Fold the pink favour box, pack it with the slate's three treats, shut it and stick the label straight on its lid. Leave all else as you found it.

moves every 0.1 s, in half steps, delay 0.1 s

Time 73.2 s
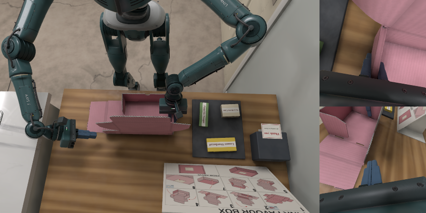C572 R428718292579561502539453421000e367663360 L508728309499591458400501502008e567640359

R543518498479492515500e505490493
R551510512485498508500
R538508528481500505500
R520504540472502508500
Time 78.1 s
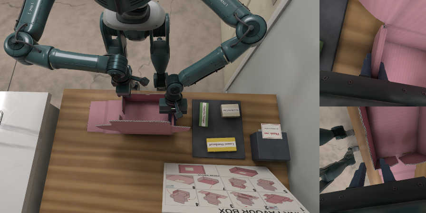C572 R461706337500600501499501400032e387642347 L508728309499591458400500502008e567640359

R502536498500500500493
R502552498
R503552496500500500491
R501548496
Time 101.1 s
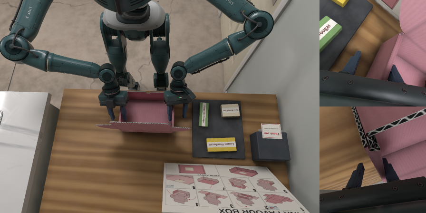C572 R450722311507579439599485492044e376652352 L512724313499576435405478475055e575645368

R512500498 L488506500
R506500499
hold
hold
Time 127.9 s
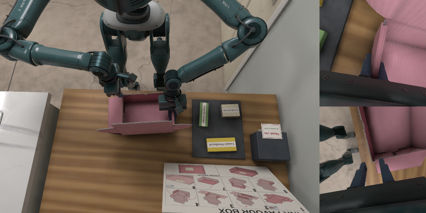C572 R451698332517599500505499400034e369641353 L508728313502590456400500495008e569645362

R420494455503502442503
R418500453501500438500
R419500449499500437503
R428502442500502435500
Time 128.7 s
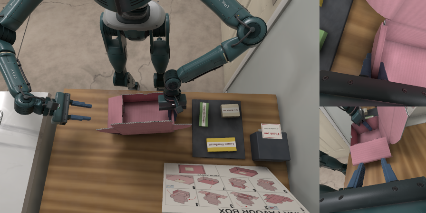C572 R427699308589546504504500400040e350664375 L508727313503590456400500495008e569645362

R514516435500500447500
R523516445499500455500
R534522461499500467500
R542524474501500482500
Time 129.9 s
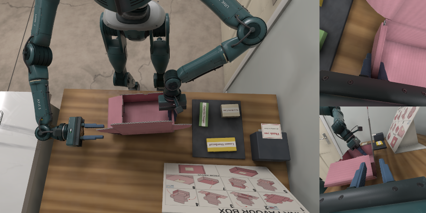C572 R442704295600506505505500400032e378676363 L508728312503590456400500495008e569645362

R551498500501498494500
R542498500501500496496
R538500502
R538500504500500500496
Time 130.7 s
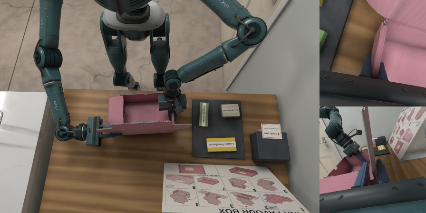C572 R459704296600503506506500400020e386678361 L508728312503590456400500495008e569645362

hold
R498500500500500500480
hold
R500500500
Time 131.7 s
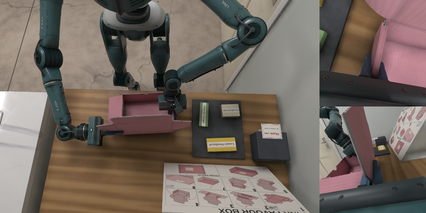C572 R459704296600503506506500400003e385679362 L508728313502590456400500496008e569645362

R500500510
R500500510
R501500508
hold
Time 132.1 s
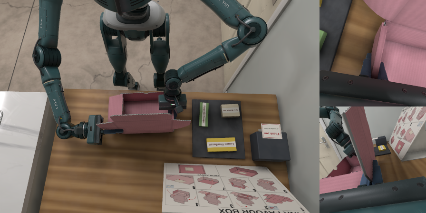C572 R458704297600503505505500400003e383680363 L508728313502590456400500497008e569645362

hold
L500504498500496500505
L501510496
L500514498
R504500503 L500518498
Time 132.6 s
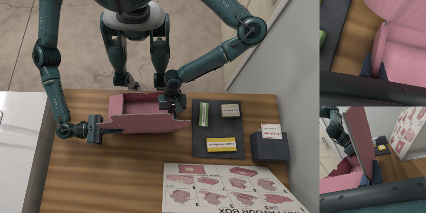C572 R458704297600504505505500400003e383680363 L507728313501590456400500497009e569645362

L502524498498496500500
L502526498
L502528498
hold
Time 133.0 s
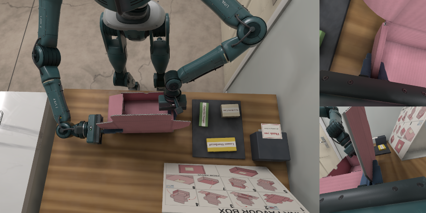C572 R458704298600504505505500400003e383680363 L507728313501590457400500497009e569645362

hold
hold
hold
R506498503
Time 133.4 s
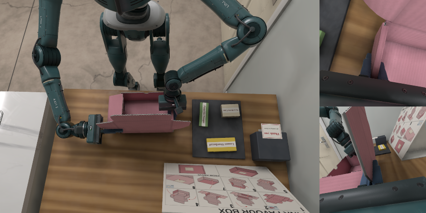C572 R458704298600504505505500400003e383680363 L507728313501590457400500497009e569645362

R505498507
R505498509
R507498509
R507498509
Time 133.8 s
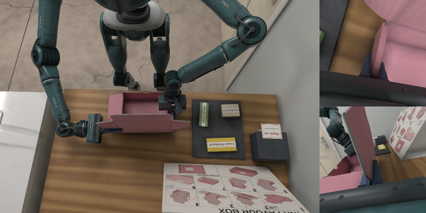C572 R458704298600505504504500400003e381680364 L507728313500590457400499498009e569645362

hold
L505528497498494498505
hold
hold
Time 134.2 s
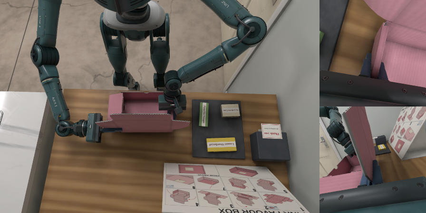C572 R458704299600505504504500400003e381680365 L507728313500590457400499498009e569645362

hold
L507530497498494498508
L507534497
hold
hold
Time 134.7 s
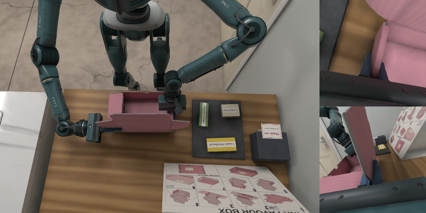C572 R458704299600505504504500400003e381680365 L507729313500590457400499498010e569645362

hold
hold
L507532497
hold
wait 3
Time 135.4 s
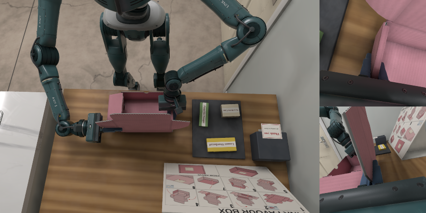C572 R458704299600505504504500400003e381680365 L507729313500590457400499498009e569645362

hold
hold
L507534497
L507536497
hold
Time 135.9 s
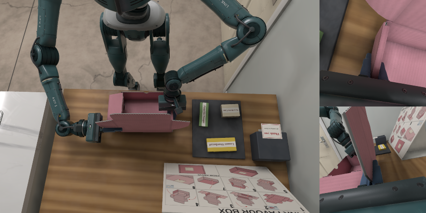C572 R458704299600505504504500400003e381680365 L507729313500590457400499498010e569645362

hold
hold
hold
hold
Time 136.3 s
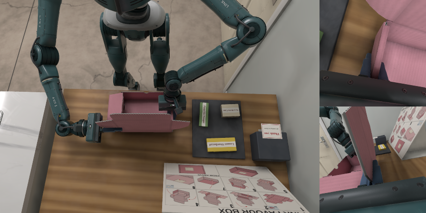C572 R458704299600505504504500400003e381680365 L507729313500590457400499498009e569645362

hold
hold
hold
hold
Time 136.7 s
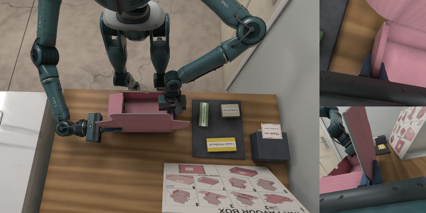C572 R458704299600505504504500400003e381680365 L507729313500590457400499498009e569645362

L507536497496494497511
hold
hold
hold
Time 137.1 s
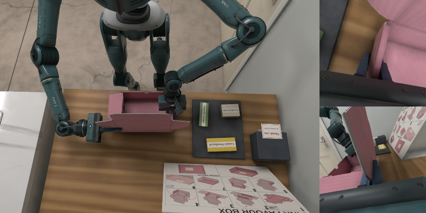C572 R458704299600505504504500400003e381680365 L507729313500590457400499497020e569645362

L507534497
hold
L505530497
R508500503 L505524497
L505516497
R506498503 L503508496
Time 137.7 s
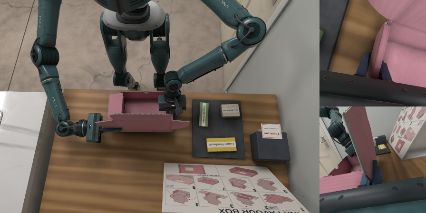C572 R457704299600504504504500400003e381681365 L507729313501591458400499496020e569645362

R504498503 L503502496494498497500
L500496498
R502498502 L500494498
L500496498
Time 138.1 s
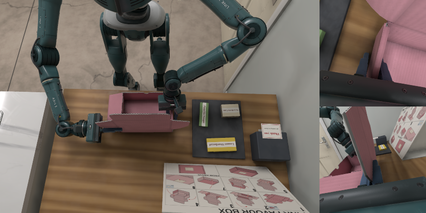C572 R458704299600503505505500400003e381681365 L507728313502590456400500496020e569645362

hold
hold
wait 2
R500504500 L498502500
L496504499500500500479
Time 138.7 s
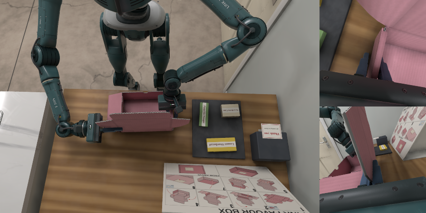C572 R458704299600504506505500400003e381680364 L507727313502590456400500495020e569645361

R500504500 L496504499
hold
hold
hold
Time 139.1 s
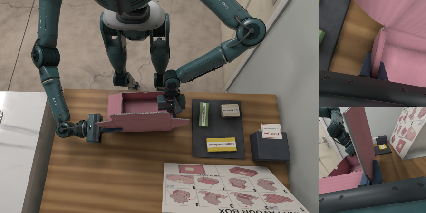C572 R458705299600504505505500400003e381680364 L507728313502590456400500496009e568645361

hold
R502500502498500500524
hold
hold
hold
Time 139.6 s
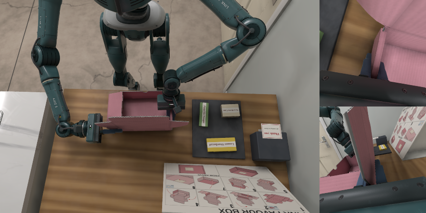C572 R458704299600504505505499400022e381680364 L506728313501590456400500499009e569645361

R502502502
hold
hold
hold
R495500503
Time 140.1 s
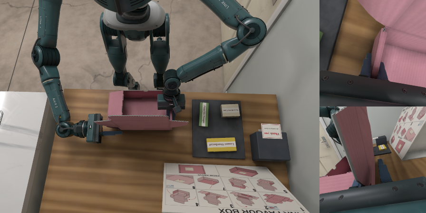C572 R458704298600504505505499400026e381680364 L506728313500590456400500499009e569645362

R467500503500498500503e482490499
R435498500500498500504
R419498500
R418498504496496501505
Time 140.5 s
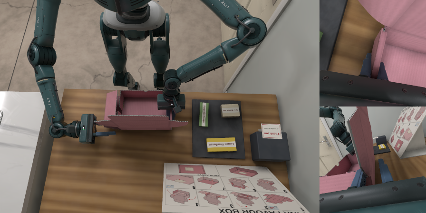C572 R447704298600504505505499400029e377678365 L506728313500590456400500499009e569645361

R431498514480490509500
R446500524463482517505
R464500535450476521500
R476500537444474524505
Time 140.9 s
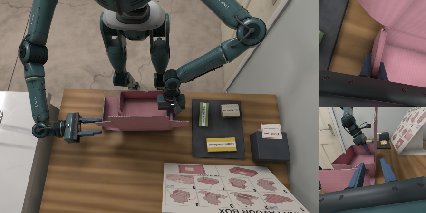C572 R435704303597517515519472406042e370675366 L506728313500590456400500499009e569645361

R484500540441472525500
R486502538441472525505
R488504539441472525500
R490506537441472525503
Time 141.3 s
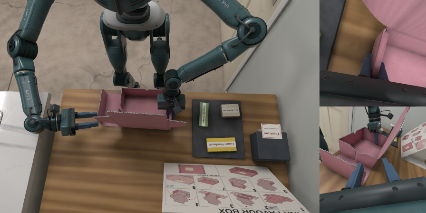C572 R432704309590539520540444427047e361671369 L505728313498590456400498500010e569645362

R495508536442472523500
R500510536444472524503 L509502495
R505512533442474523500
R510514530442474523500
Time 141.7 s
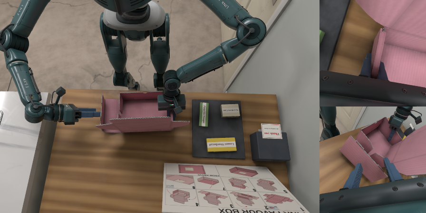C572 R431706316578560515562429465053e353668374 L507728313502590456400500496009e568645361

R514516526444476524500e473484518
R518520525450478521500
R526526516468484513500
R531530507485492506503
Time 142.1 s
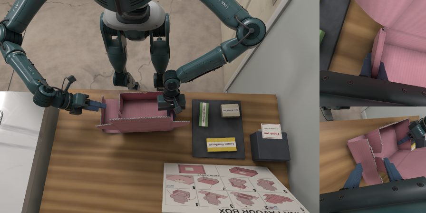C572 R435710321568574503574432501053e349666377 L507728313502590456400500495009e568645361

R522522501
hold
R502502500
hold
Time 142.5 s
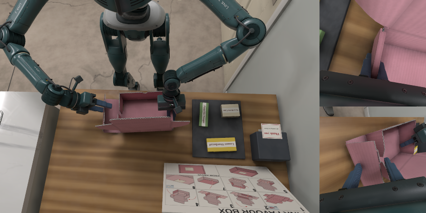C572 R438713321567574502574433503056e351668376 L507728313502590456400500495009e568645361

R500500500
hold
hold
hold
R496506499500500500513
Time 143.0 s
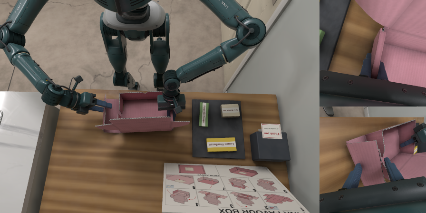C572 R438713321567574502574433503056e351668376 L507728313502590456400500495009e568645361

R492510497500500500526
R490512497
R492510497500498500525
R492512497
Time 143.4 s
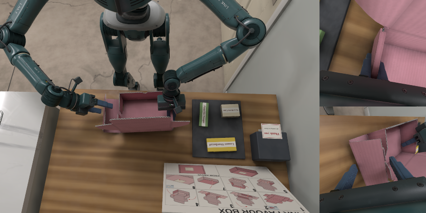C572 R436715321567574503574433503088e351668376 L507728313502590456400500495009e568645361

R492510497500498500520
R490512497
R490510497
hold
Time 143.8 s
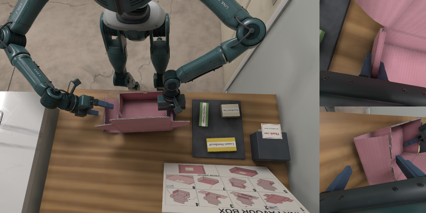C572 R434718320567574504574433504108e351669377 L507728313502590456400500495009e568645361

R500504500
R514506502
R526510502
R534510501
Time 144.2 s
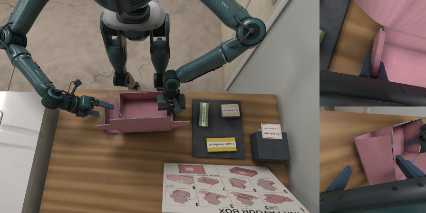C572 R437719321567574504574433504108e352670376 L507728313502590456400500495009e568645361

R535506499
R534496501
R532486501
R530474501
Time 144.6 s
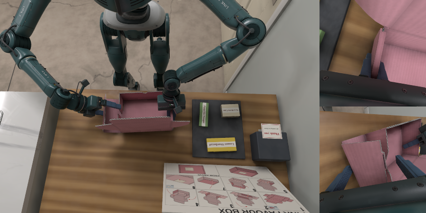C572 R444718321567574503574433503108e355671373 L507728313502590456400500495009e568645361

R528466500
R528466502
R530470503500498502500
R534472501499498504500
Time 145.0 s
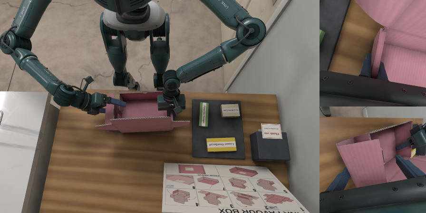C572 R450712321567575503574433504108e358669370 L507728313502590456400500495009e568645361

R534478501499500508500
R534486501500500510500
R532492501500500510500
R520496501499500506500
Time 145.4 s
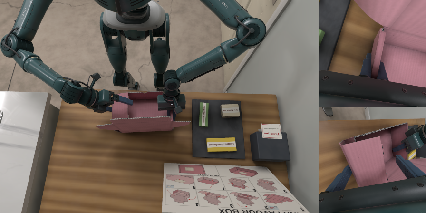C572 R457708321561579503579439504108e363666365 L507728313502590456400500495009e568645361

R508498501
R500500500500500500500
hold
R500500500500500500487
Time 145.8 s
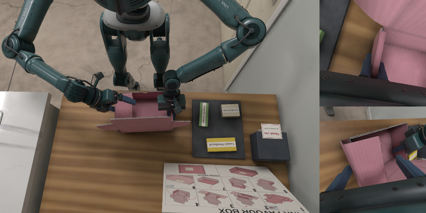C572 R457708321560580503580440504108e363666364 L507728313502590456400500495009e568645361

R498504500500500502500
R494508499500500502476
R490510498500500502500
R490510498501500504481
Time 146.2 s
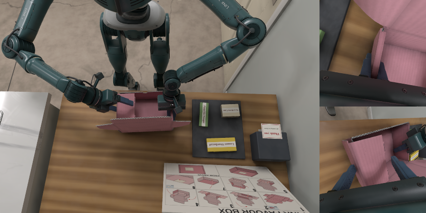C572 R456709321559581503581441504081e363666364 L507728313502590456400500495009e568645361

R490510498
R494508497499500504483
R492510497498500510500
R496510499499500518491
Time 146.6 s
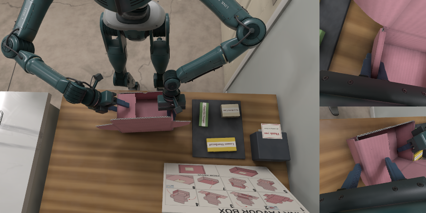C572 R454711321555583503583445505055e363666364 L507728313502590456400500495009e568645361

R502512500500500526500
R506510501499500532496
R506510501499500536500
R504510501499500536500
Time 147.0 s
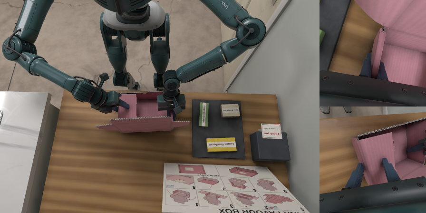C572 R455713321535593502593465505046e370661358 L507728313502590456400500495009e568645361

R503512496497500536500
R502514490493500535500
R500516484487502530500
R501520480482502526497
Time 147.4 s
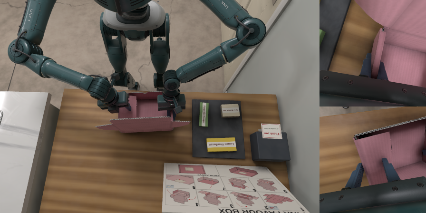C572 R455716319509599494599491505046e380657352 L507728313502590456400500495009e568645361

R501524480479502519500
R501526478476502512500
R501526478473500506497
R499524478473500502500
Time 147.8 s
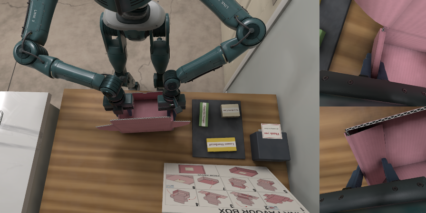C572 R455720315501598478600500505041e384657351 L507728313503590456400500495009e568645361

R502516486482500499500
R501508494
hold
hold
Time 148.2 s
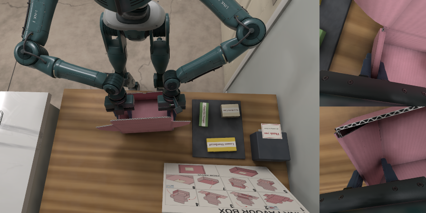C572 R455722313501596471600501505041e384658352 L507728313503590456400500494009e568645361

R499512496494500499500
R497522491490500498492
R495524491488500498500
R495522491490500498485
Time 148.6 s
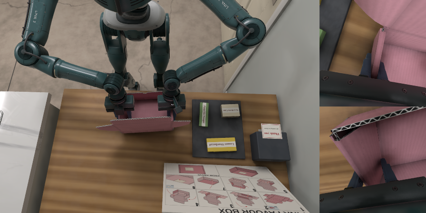C572 R454725312501594465600500505034e383659352 L507728313503590456400500495009e568645361

R493510495
R494504497498498498490
R488500498498500498490
R492498499498500498493
